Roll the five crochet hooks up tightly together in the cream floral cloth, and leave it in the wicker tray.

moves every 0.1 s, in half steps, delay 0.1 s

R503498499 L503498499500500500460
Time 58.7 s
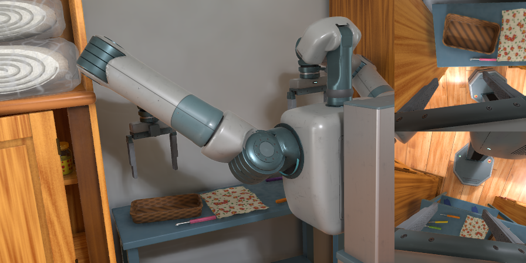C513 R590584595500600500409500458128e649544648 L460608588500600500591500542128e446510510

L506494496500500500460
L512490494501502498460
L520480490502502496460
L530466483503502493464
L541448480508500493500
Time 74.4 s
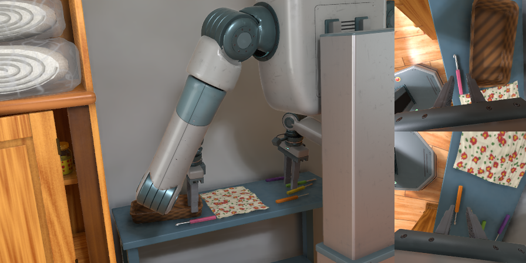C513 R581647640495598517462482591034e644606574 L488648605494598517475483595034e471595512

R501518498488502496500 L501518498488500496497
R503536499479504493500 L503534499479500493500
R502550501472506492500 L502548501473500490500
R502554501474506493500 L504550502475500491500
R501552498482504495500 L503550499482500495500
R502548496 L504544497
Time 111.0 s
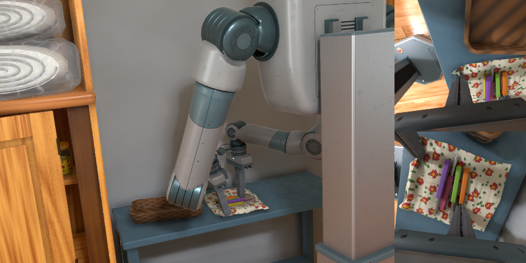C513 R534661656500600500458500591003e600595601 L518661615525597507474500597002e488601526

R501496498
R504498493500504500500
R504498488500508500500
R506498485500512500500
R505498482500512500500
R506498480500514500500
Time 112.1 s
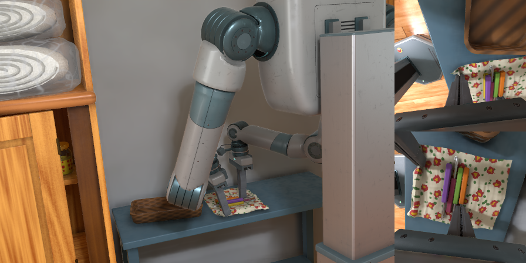C513 R535660651500600500471500596002e600598596 L518661615525596507474500597002e488601526

R502462496500504500500e500496509
R503460490
R508470477
R511480467500502500500
R509490471
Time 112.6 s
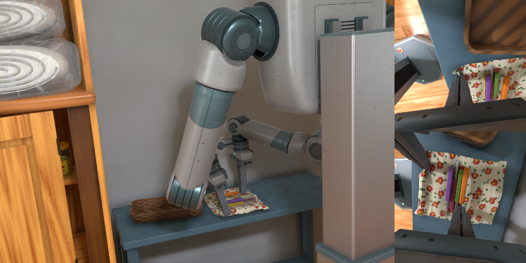C513 R536654650500600500473500596002e601598596 L518661615525596507474500597002e488600526

hold
hold
hold
hold
R503510495
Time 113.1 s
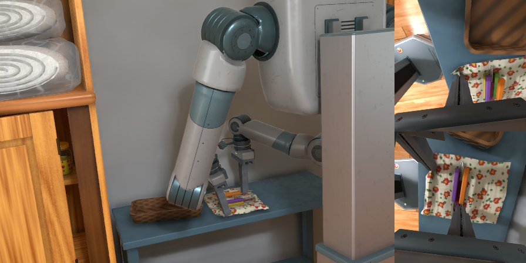C513 R537653646500600500474500597002e602599593 L518661615525596507474500597002e488600527

R503520490
R504526488
R502522492
R502514496
R501506498500500500510
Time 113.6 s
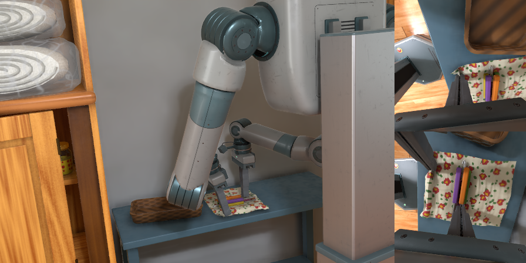C513 R537657645500600500474500597002e603600592 L518661615525596507474500597002e488600527

R501502503
R500498504
hold
R501492503
R500476500
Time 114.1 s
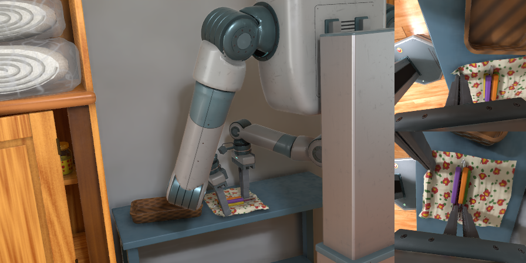C513 R537657645500600500474500597012e603600592 L518661615525596507474500597002e488600527

R502458496501500503500
R508454481501500507500
R518464462501500512508
R529480436502500522500e564532439
R538490416503500529500e587538413
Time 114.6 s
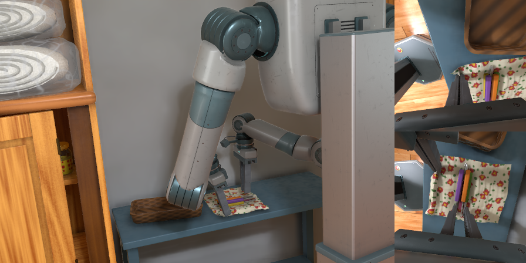C513 R538650642496600500474499597020e604601590 L518661615525596507474500597002e488600527

R544496405503500533500e600538397
R544498405503500533500
R533508425502500526500
R523516449501500519500
R512516473
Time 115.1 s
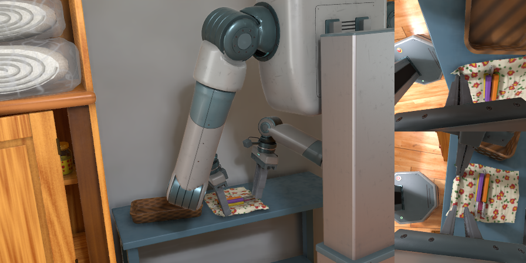C513 R546650625475597503475491596020e623608570 L518661615525597507474500597002e488601527

R505510487
hold
hold
hold
R497514496492500498500
R497528494487498495500
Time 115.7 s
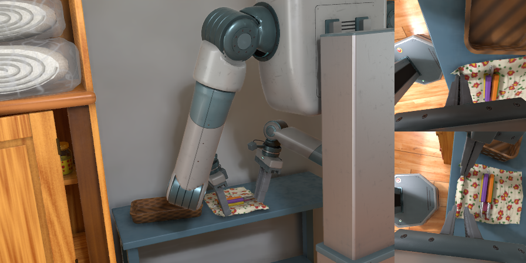C513 R547652623472596503475490596020e627608565 L518661615525597507474500597002e488601527

R495536493484498496500
R497536494487498495500
R497532496
R499528497
hold
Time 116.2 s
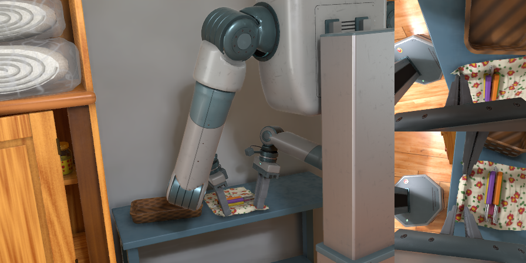C513 R546659622475597494474500597020e623608568 L518661615525597507474500597002e488601527

R501510498500500500496
hold
R500504500500500500496
R501504503
R501504503500500500497
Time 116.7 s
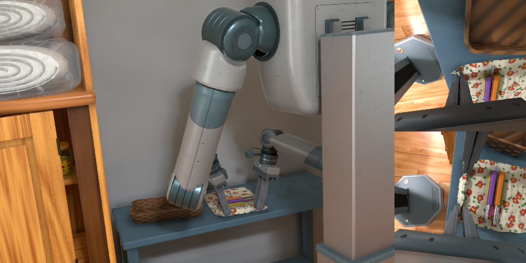C513 R546661622475597494474500597013e623608568 L518661615525597507474500597002e488601527

R501502503
R501504503500500500497
hold
R501504503500500500497
hold
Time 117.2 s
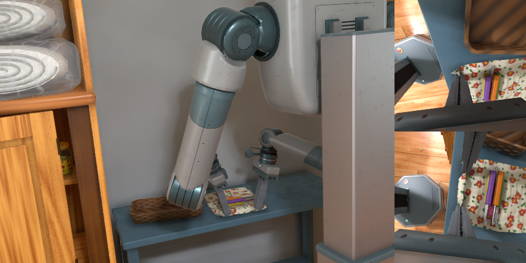C513 R546661623475597494474500597002e623608568 L518661615525597507474500597002e488601527

hold
hold
R503496495506500501500 L502498492505500503490
R503488490512502504500 L504490488512498504500
R504478488518502505500e528502469 L504478488520498506500
R502466492523504508500 L501466494524496506500
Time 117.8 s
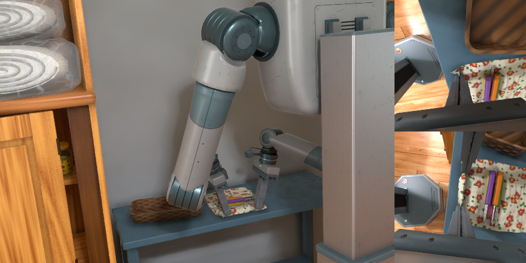C513 R546660622475597496474498597002e624608567 L518660615524597509474498596001e488601525

R499454506526504507500 L498454508526496507500
R494444524526502507500 L495444527524496506500
R487442550518502505500 L487442550518498505500
R483446570508500502500 L481446569508500502500
R478462584496500500500e457490586 L478462584496500498500
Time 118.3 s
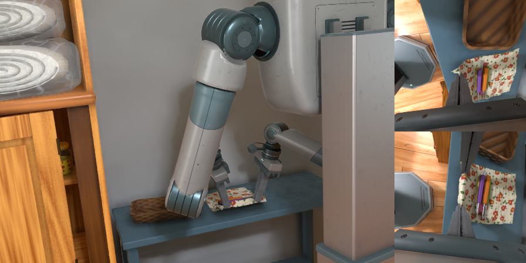C513 R545652625470595512477481595002e627608563 L518652617520595525472481594001e488602518

R479482586486498497500e450486602 L479482586487502495500
R480504576480498494500e450482598 L482504576480502494500
R485520562480498494500 L485520562480504496500
R488530544482498495500 L488530544481502497500
R493532530486498497500 L494532528486502497500
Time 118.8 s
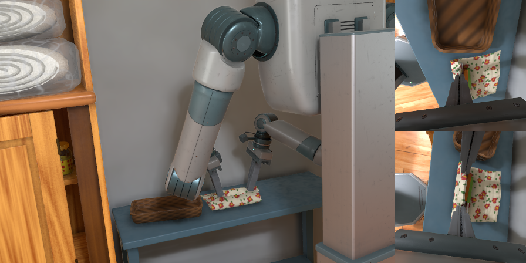C513 R541649641473596503476490596002e618606581 L513649634523596517473490596001e487597538

R497522519 L496522516
R498512508496500500511 L499510506496500498511
R501502503
R501498498 L500498500500500500500
R501496498
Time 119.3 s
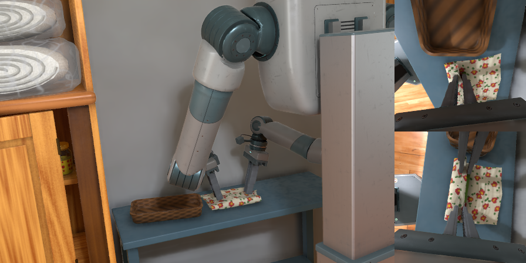C513 R540653645474596496475497597013e615604586 L512653638525596510474497596012e488594546

R500494500 L499496502
R497486514 L496486512
R493476530 L491474529
R487478559498500499500 L483476557
R483488584496500498513 L475488582498500499513e498450589
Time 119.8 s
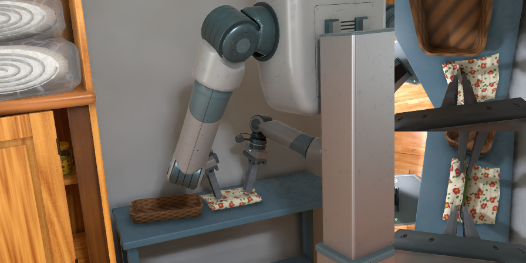C513 R539652646474596497475497597013e614603588 L512652639524596510474497596012e488593548

R478500604 L469500601496500500500
R476508617496498498500 L465508613496500500500
R478508609 L469508604
R484506589498500499500 L473506585498500499500
R489502555 L482502554
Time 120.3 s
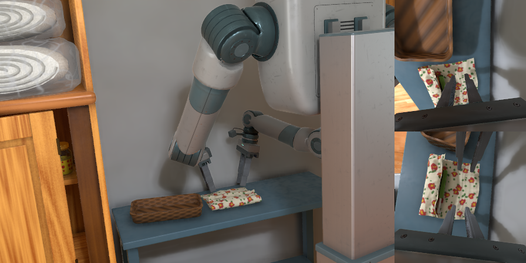C513 R535652667475597494474500597026e605595605 L505652659525596507474500597025e490580569

R495498527
hold
hold
hold
hold
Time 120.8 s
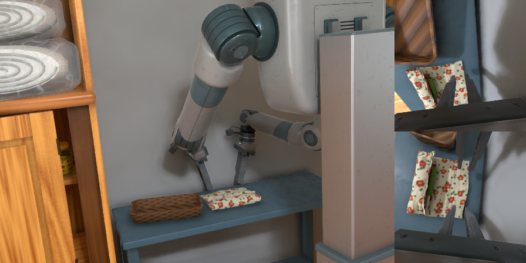C513 R533652674475597493474500597026e602591611 L503652666526596507474500597025e492573577

hold
hold
hold
hold
hold
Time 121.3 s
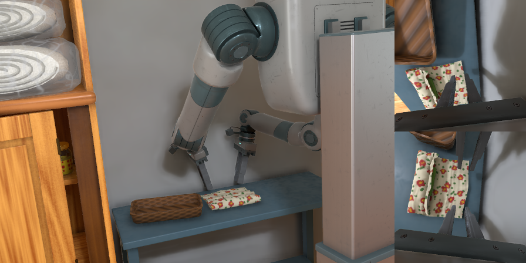C513 R533652675475597494474500597026e602591611 L503652667526596507474500597025e492574577

hold
hold
hold
R499502497 L501500498
R496522500 L502520501499500502500
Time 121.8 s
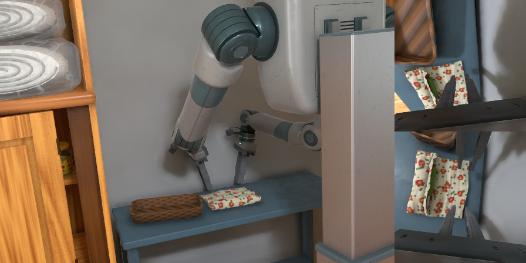C513 R533652675475597494474500597026e602591611 L503652666526596507474500597025e492574577

R490542502 L505540503
R492550502 L505548503
R495544502 L504542502
R498528499e499492511 L501528498
R499512497500500500496e499494511 L502512496502500501496
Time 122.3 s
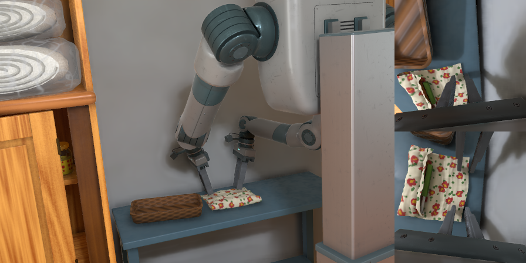C513 R532660675476597493474500597026e600590611 L504659667525597506474501597025e495571581

hold
R501504498500500500496 L501504494500500500496
L500504496500500500500
R500504500500500500496 L500504496500500500496
hold
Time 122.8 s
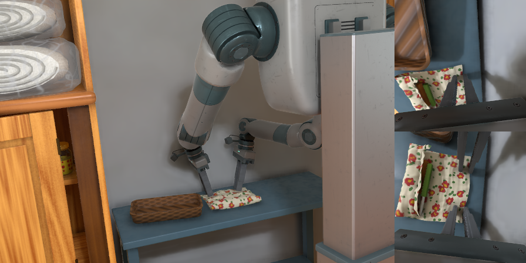C513 R532661675475597493474500597018e601590612 L504661667525597507474500597017e496570582

R501504498500500500496 L500504496500500500496
hold
R501504498502500501497 L499504497500500500497
hold
R503504499500500500497 L500504496500500500497
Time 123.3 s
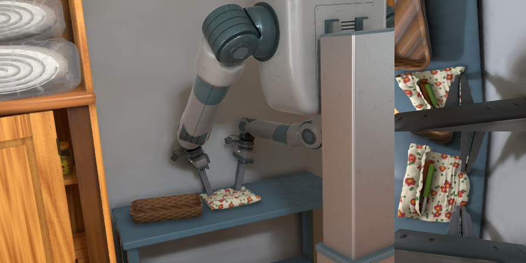C513 R532661675475597493474500597005e601590612 L504660667525597506474500597004e496570582

R503504499500500500500
hold
hold
hold
R502482496 L500482496
R503460495 L501460494
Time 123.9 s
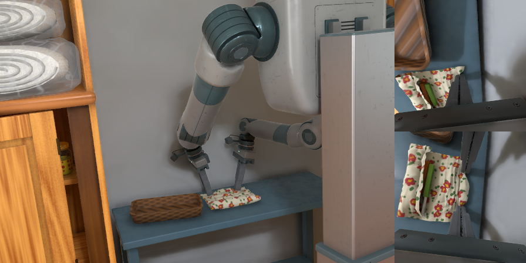C513 R532661675475597493474500597002e601590612 L504660667525597507474500597002e496570582

R503436490 L501436489502500501500
R504422484503500499500 L504422484504500502500
R507422474504500500500 L505420473506500501500e466528457
R509426466506500501500 L509424466506500501500
R511432458508500502500 L511432458508500502500
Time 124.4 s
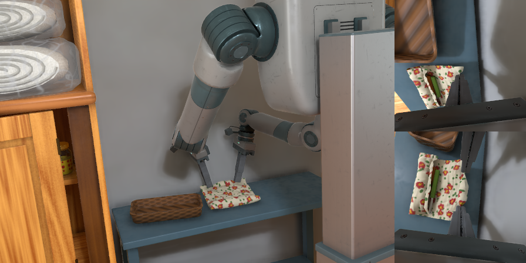C513 R532650673475597495474499597002e603592610 L504650666524597508474498597002e491576575

R512440452510500503500 L512440452508498502500
R514448448510502503500 L514448448511498501500
R513458450510502503500 L513458450511498501500
R510472464 L511472463
hold
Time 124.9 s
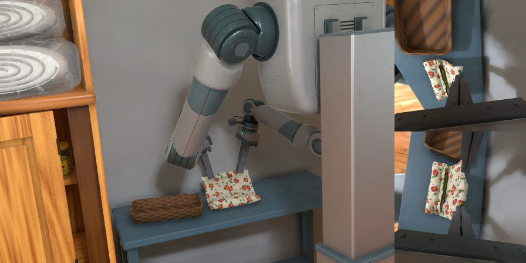C513 R535638665473596501475492597002e607597602 L506638657522596515473491596002e486584562

R502496492502500501500
R501498498
hold
L502496496502500501500
L502496496
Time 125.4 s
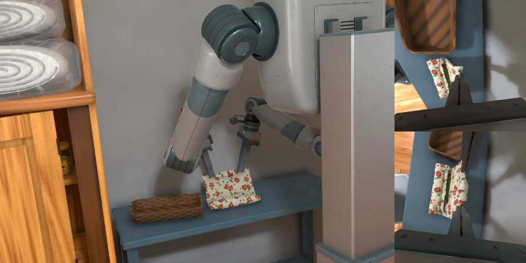C513 R535636662472596503476490596002e608598600 L507636655522596516473490596002e486585559

hold
hold
hold
R506494480508502502500e518510483 L505494482510500503500
R512490461518502505500 L509488462518498505500
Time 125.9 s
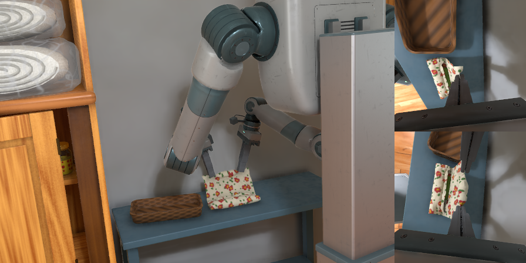C513 R535636662472596503476490596002e608598599 L507636654522596517473490596002e486586559

R516486440528504506500 L516486440528496508500
R516486432536504510500 L519486431534496509500
R516490432537504511500 L519492431538494509500
R517496434539504512500 L517498434540494510500e499548366
R517502439541506513500 L517502439543494509500
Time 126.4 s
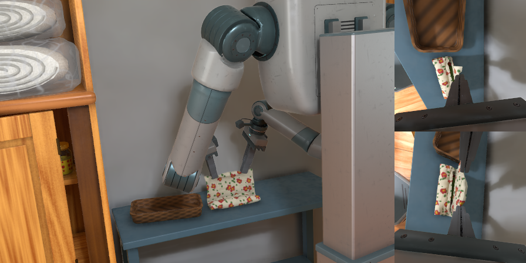C513 R538635654469593519478474594002e618605585 L509634646517593532472474592002e485595540

R517508439541506513500 L517508439542496511500
R517514439541506513500e576510379 L519514440542496511500
R517522439541506513500e576502379 L519520440540496510500
R517532439539504512500e571496384 L519532440538496509500
R516544440533504511500e562490388 L518544441535496507500
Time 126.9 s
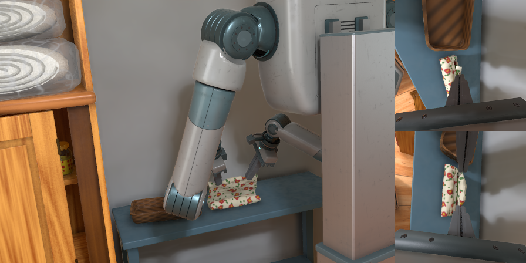C513 R541637640463580547486445582002e632608560 L513636632509580560472445578002e488602512

R512554448526502507500e547488407 L516554449527496505500
R512560456518502505500 L511560458518498505500
R507560470 L506562472510498503500
R505560482505500503500 L505560482
R503556490 L504556488
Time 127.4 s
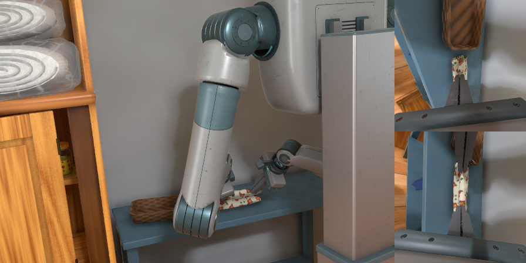C513 R544647630460568561491431572002e641606542 L515647623505568573472431567002e494604491

R504550493 L504550493502500501500e506502492
R503534495 L503534495
L502518496500500500511
hold
R503500499 L501498498
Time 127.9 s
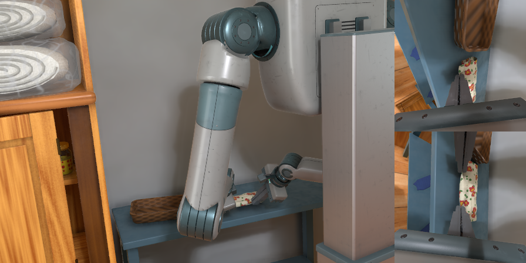C513 R544657629459568561491430571002e642606540 L516656621504568574473430566002e496604489

hold
L502494496
L500482482
L500466470
L499450468
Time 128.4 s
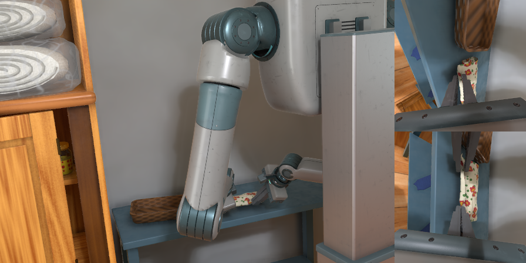C513 R544657629459568561491430571002e642606540 L516656621504568573472430566013e496604488

L502442479496500500500
L511448506483500502500
L519464533466500504540
L529482561449498507540e519516673
L536494576436498509540
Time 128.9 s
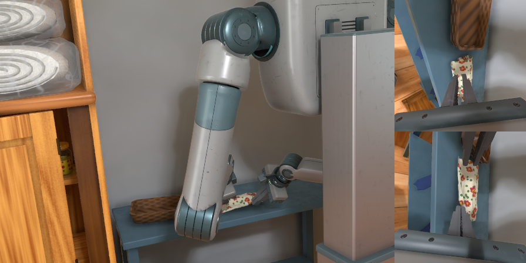C513 R544657629459568561491430571002e642606540 L517646619504573568473435571014e495604491

L541498585428498511530
L542498583426498511500
L537494570434498510500
L531494553449498507500
L518494530468500505500
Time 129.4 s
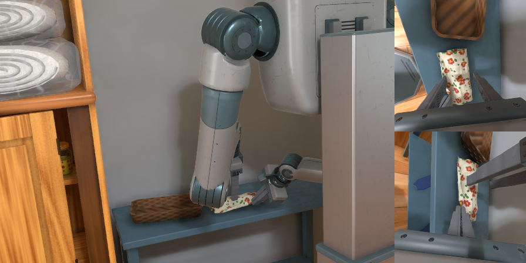C513 R544657629459568561491430571002e642606540 L524647635497596528474472593076e505602536

hold
hold
L501498498498500499500
hold
hold
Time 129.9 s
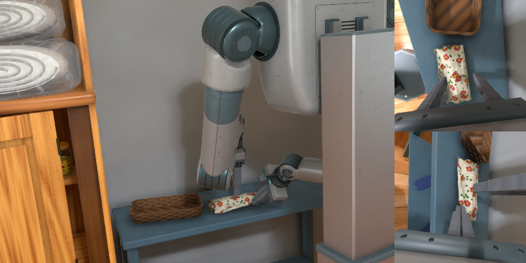C513 R544657629459568561491430571002e642606539 L526646639495599514475485596076e508597549

hold
L498512504492500498500
L499528506483498493500
L498540508479498493500
L499546506479498493500
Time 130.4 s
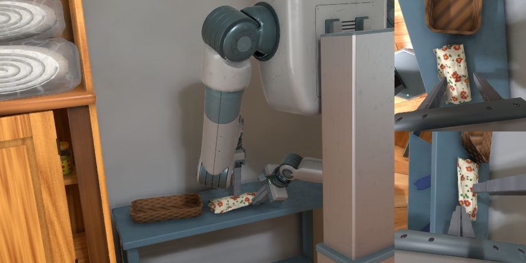C513 R544657629459568561491430571002e642606539 L526648640496599510474490596076e509596552

L500546504e502484530
L500546500
L499544497498500499500
L499540497
L499528497
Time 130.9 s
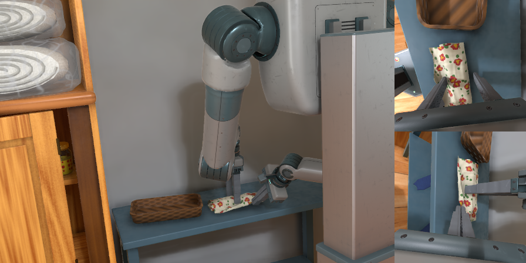C513 R544657629459568561491430571002e642606539 L526658641499600500473500596076e510594557

L501514498500500500460
L501502498500500500460
L498500499500500500463
hold
R501498498500500500511
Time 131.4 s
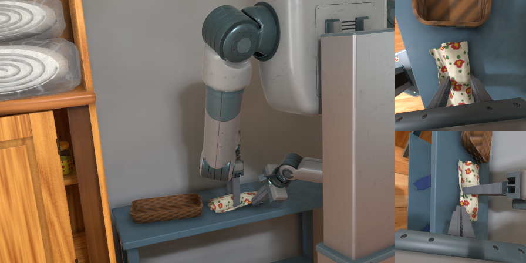C513 R544657629459568561491430571002e642606540 L526661640500600499473501596051e511594557

hold
L498496504
L499484502
R502494496 L499472502
R508480484e513496493 L499460502
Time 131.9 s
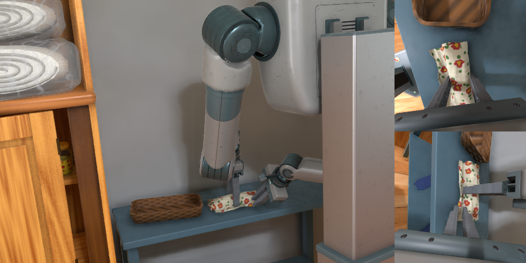C513 R544657629459568561491430571013e642606540 L526661641500600499474501596050e511594557

R521462473e525492484 L499456502
R538442475497500496500e538492489 L499466502
R554426488494500494500e545494506 L499478502
R580418507482500488500e548498542
R598414521472500480527e543502573
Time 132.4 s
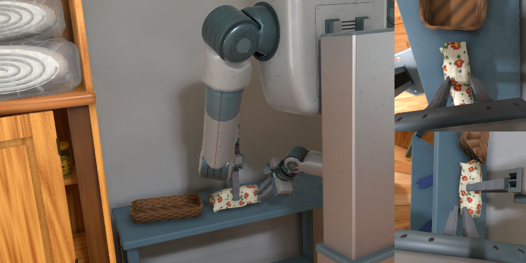C513 R548650626460568561491431572013e647605538 L526655641500600500474500596050e510593558

R596422524470500480500e531504587
R583436519472500480500
R553460510
R528478503490500493500
hold
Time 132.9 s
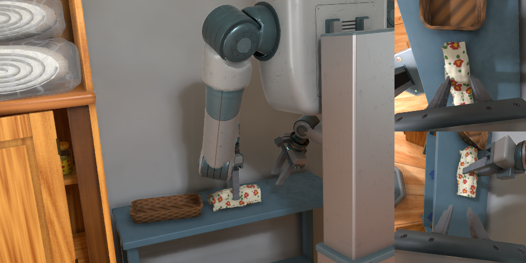C513 R567635630469582547483446583040e654605551 L526655641500600499473501596050e510593558

hold
L497496501
hold
hold
hold
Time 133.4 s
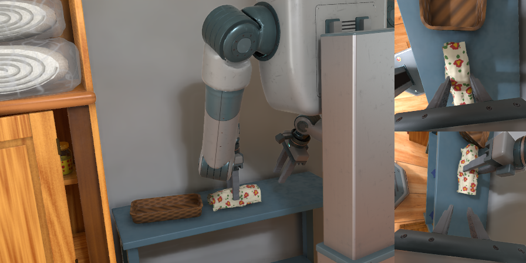C513 R568634630470584546483448584040e654605552 L526655641500600499474501596050e510593558

hold
hold
hold
hold
hold
hold
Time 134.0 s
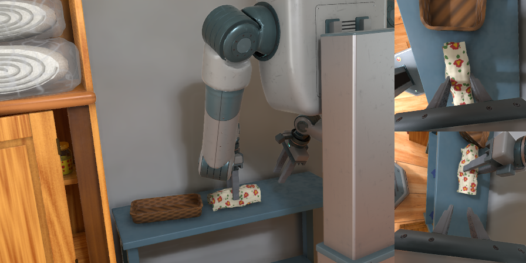C513 R568634630470584546483448584040e654605552 L526654641500600499474501596050e510593558

hold
hold
hold
hold
hold
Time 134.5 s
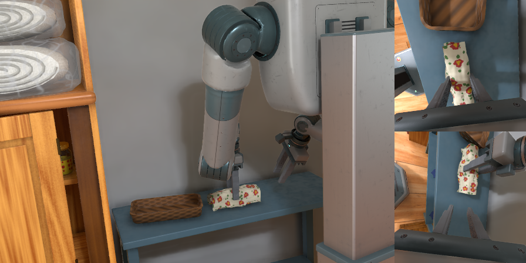C513 R568634630470584546483448584040e654605552 L526654641500600499474501596050e510593558

hold
hold
hold
hold
R498498499
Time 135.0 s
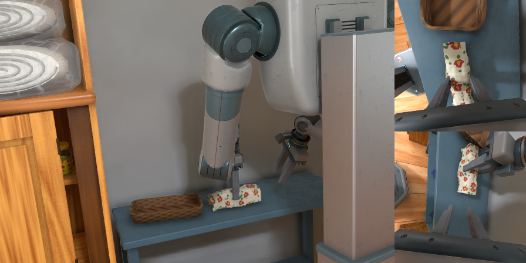C513 R568634630470584546483448584040e654605552 L526654641500600499474501596050e510593558

hold
hold
hold
L499478502506500501500
L499458502512500504500
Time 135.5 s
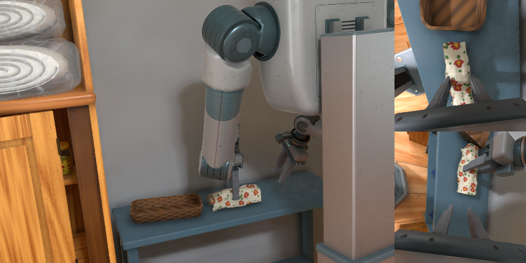C513 R568634630470584546483448584040e653605553 L526654641500600499474501596050e510593558

L495436502518500505500
L487424500521500507500e477512474
L471428498524500506500
L456440497527502505500
L429456501529504504500
